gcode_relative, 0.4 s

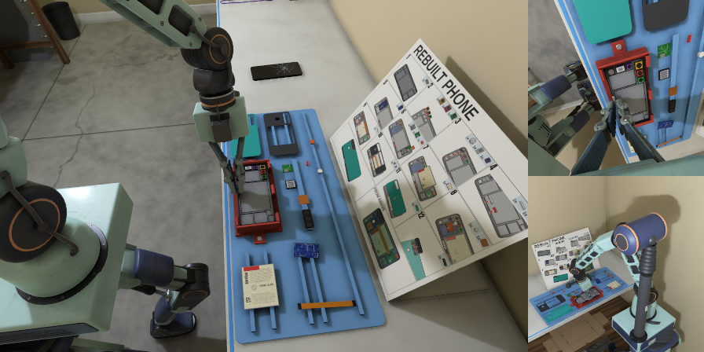R 337 154 48, 6 -29 -95, 100 0 7, 3. Camera 369 -263 578, 4 63 -78, 99 -11 -3

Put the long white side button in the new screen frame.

G91 G1 X-0.5 Y0.2 Z-4.0 A0.0 B0.0 C0.0 S0.0
